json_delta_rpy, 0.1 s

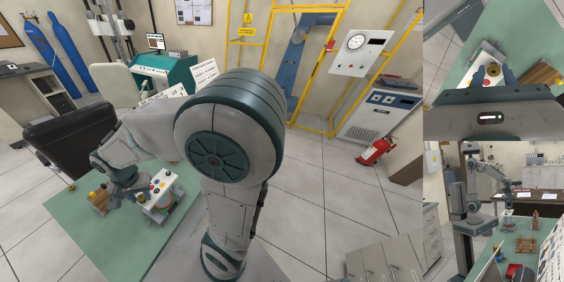R 339 163 1036, 1 -1 -100, 38 93 0, 40. Base. Camera -8 101 1528, 61 -44 -66, -59 -81 0

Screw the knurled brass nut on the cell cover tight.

{"arm": {"rotation": {"roll": -0.1, "pitch": 0.1, "yaw": 6.0}}}
